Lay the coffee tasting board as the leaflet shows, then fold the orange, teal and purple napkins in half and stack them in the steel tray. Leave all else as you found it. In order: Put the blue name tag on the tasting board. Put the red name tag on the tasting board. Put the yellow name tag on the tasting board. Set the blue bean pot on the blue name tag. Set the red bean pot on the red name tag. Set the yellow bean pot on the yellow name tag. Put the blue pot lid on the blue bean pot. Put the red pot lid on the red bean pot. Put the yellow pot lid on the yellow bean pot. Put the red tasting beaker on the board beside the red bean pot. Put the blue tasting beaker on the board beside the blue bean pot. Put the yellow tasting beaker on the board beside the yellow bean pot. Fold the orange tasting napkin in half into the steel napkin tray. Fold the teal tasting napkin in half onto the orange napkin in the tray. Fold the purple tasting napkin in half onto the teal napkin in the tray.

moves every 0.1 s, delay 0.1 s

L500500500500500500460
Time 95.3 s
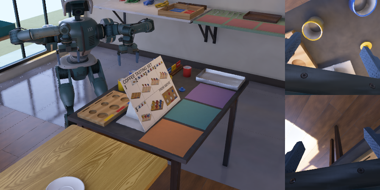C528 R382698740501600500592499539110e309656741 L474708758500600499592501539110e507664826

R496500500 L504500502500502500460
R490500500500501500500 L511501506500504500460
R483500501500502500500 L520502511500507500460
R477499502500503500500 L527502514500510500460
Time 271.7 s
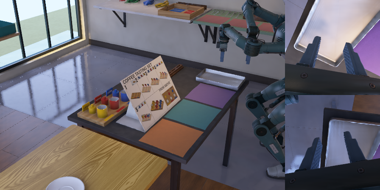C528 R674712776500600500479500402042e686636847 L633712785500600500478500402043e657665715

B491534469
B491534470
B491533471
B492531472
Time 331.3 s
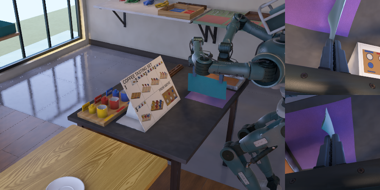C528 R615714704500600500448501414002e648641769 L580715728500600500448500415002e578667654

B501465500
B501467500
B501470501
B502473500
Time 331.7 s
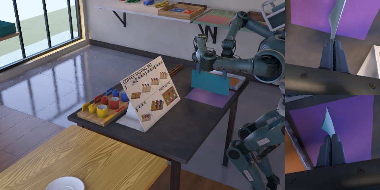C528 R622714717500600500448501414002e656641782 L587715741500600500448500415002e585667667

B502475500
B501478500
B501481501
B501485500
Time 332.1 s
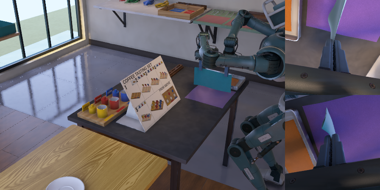C528 R628714728500600500448500414002e661641792 L593715752500600500448500415002e591667677

B500489500
B500493500
hold
hold
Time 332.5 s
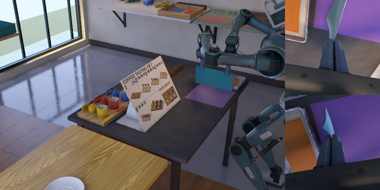C528 R631714733500600500449500414002e663641796 L596715756500600500448500415002e593667681

hold
hold
hold
hold
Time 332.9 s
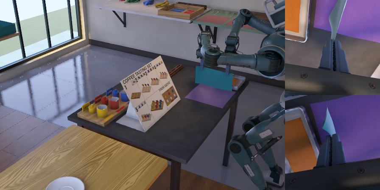C528 R631714732500600500449501414002e663641796 L596715756500600500448500415002e593667681

hold
hold
hold
hold
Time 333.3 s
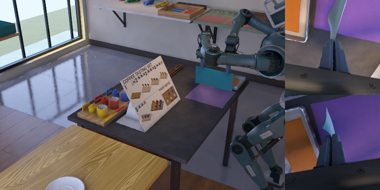C528 R631714733500600500449501414002e663641796 L596715756500600500448500415002e593667681

hold
R501501503 L501501503
R502501506 L502502506
R503502509 L504502509
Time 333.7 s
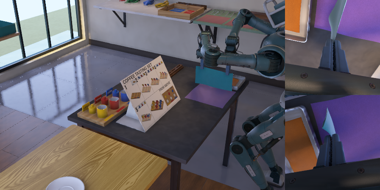C528 R631714733500600500449501414002e663641797 L596715757500600500448500415002e593667682

R504503510500501500500 L505503511
R505504513 L505504514
R506504515 L505504516500501500500
R507504516 L506503516
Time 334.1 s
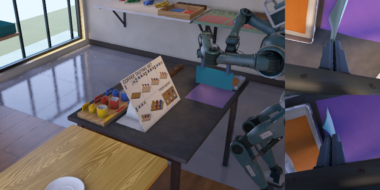C528 R633716737500600500448500415002e665641801 L598716761500600500448500415002e594667686

R507503515499501500500 L508503516
R508503515 L508503515500500501500
R508503515499500501500 L508503515499500502500
R509503515498500501500 L508503515
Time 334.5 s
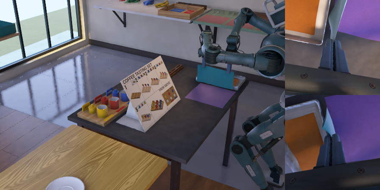C528 R636717745500600499447499415002e669641807 L601718769500600499447499415002e596668693

R509502515498500501500 L509502515498500501500
R509503514 L509503514498500501500
R509503514499500500500 L509503514
R509503514498500501500 L509503514499500501500
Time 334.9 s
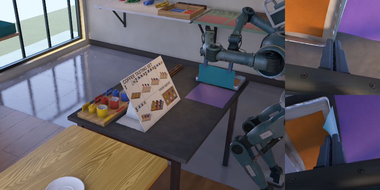C528 R640718751498600497447497415002e674642815 L605719775498600497447496415002e598668701

R509503515 L509503515498500501500
R509504515499500501500e514500514 L509504515498500501500e510497518
R509505514498500501500e515500514 L509505514499500501500
R509505513498500501500 L508505514499500502500
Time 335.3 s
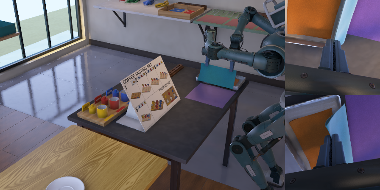C528 R644720757496600495447494415002e679643821 L609721782497600494448493415002e602668709

R509506514498500501500 L508506514
R509507513 L508507513498500501500
R508508513498500501500 L508508513498500501500
R508509513498500501500 L508509513498500502500
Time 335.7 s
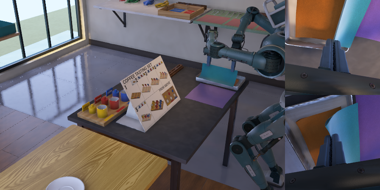C528 R647722762495600492447491415002e686644827 L612723787495600492448491415002e606669716

R508510512498500501500 L508510513
R507510511498500501500 L507510512498500501500
R507510511498500501500 L506510511498500502500
R507512511498500501500 L507511511498500502500
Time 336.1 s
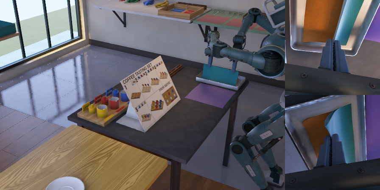C528 R650727768493599489448487416002e692648833 L616728793493599488448487416002e612671723

R507512510498500501500 L506513510498500501500
R506513509498500501500 L506514509498500501500
R505514509498500501500 L505514509
R505515508498500501500 L505514508499500502500
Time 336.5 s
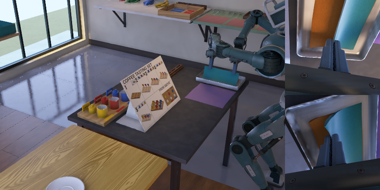C528 R653733772491599486448483416002e697652837 L618733797491599485448483416002e618673729

R505516507 L504515507
R504515506499500501500 L504515506499500501500
R504515505499500501500e506506504 L503515505499501501500
R503513504498500501500 L503513505499501501500
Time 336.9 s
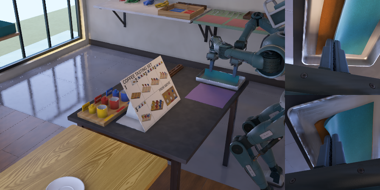C528 R655739775490598484448481417002e701657840 L620740800490598484449481416002e624677733

R503510504 L502510504499500501500
R502507503 L502508503
R501505502 L501505502
L500502501
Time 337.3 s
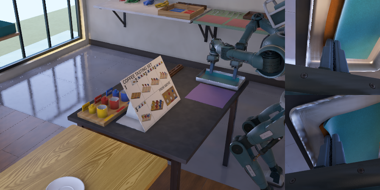C528 R656743777489598482448479417002e703659841 L621744801489598482449479417002e628680736

hold
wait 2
R500500500500500500525 L500500500500500500525
hold
hold
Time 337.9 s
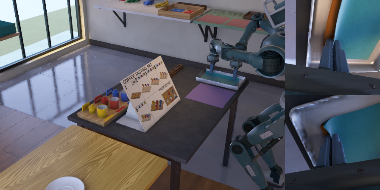C528 R656744777489598483448480417004e703659841 L621744801489598483449479417007e629680736

hold
hold
hold
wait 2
R500498500500500500519 L500497501500500499519
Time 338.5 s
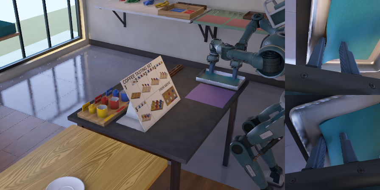C528 R656744777489598483448480417027e703659841 L621744801489598483448479417027e629680736

R501494500501500500500 L500494501
R501490500502500499500 L500490500502500499500
R501486501503500498500 L500487500503500498500
R500482501504500498500 L500482500504500497500e487487494
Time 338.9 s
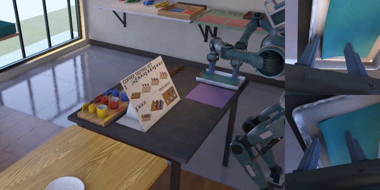C528 R656741777490598484448481417046e703658840 L621742801490598484448481417046e628679736

R499479499504500498500 L500480499504500497500
R495482491504500497500 L496482491504500498500
R490487481504500497500 L491487482504500498500
R486494472503500498500 L485493473503500498500
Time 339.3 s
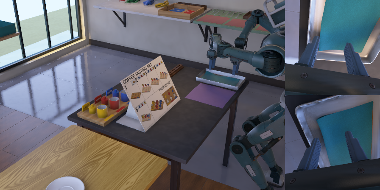C528 R656733776493599489448487416046e700652838 L621734800493599489448488416046e620674731

R484500467502500499500e460495474 L483500467502500498500
R482504464502500499500e459497471 L482504464
R480503463e461500468 L482504463501500498500
R481503463501500499500 L482503463
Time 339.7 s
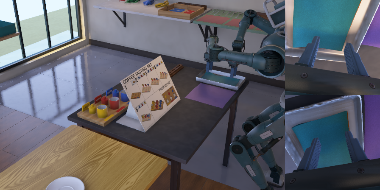C528 R649732762496600494447492415046e683650827 L614733787495600493447492415046e607674716

R481503463501500499500 L481503463501500499500e479499460
R481504463 L481503463501500499500e482497460
R481503463501500500500 L481502463501500499500
R481503463502500500500 L482502463501500499500
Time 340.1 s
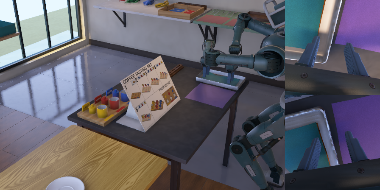C528 R640734745498600495447495415046e669652813 L605734769497600496447495415046e597674699

R481504463 L482504463501500498500
R482503465501499500500 L482503465
R484503468501499500500 L484502468501500499500
R485502472501500500500 L486502472
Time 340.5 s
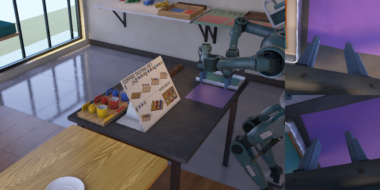C528 R632735729499600498448497415046e659655797 L597735754499600498447497415046e593675682

R487502474501500500500 L487502475501499499500
R489502478 L489502479
R491501483501500500500 L492502483
R493501487 L494501487
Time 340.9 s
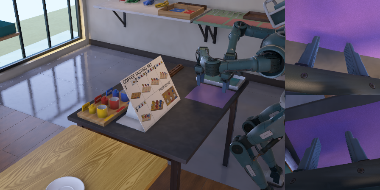C528 R627736719499600499448499415046e655658785 L592736744500600499448499415046e593676669

R495501490500500500500 L495500490
R497500494 L497500494
hold
hold
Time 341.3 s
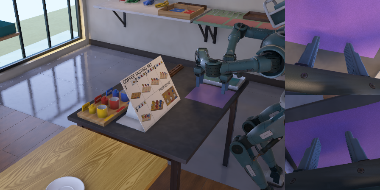C528 R625736715500600500448500415046e654659780 L590736740500600499448499415046e593676665

hold
R500504501 L500504501e500499499
R500509501 L499509500501501499500
R500512501 L499513500
R499513501 L499514500
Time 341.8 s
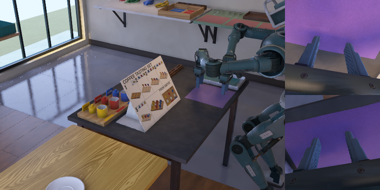C528 R625738716500600500447500415046e654660780 L590738740500600500447500415046e593676665

R500513501 L499514500
R500513501 L499514500
R500512500 L500513500
R500511500 L500511500
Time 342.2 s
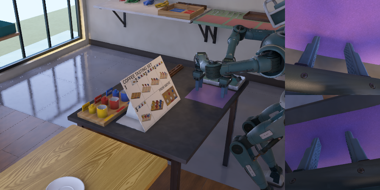C528 R625744716500600500447500415046e653663780 L590744740501600500447500415046e593679665

R500509500 L500509500
R500507500 L500507500
R500504500e500508502 L500505500
R500504500e500512503 L500505500
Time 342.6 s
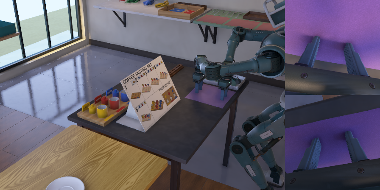C528 R625747716500600500447500415046e653665779 L590748740501600500447500415046e593681666

L500505500500500500500e500500499
Le500499500
hold
hold
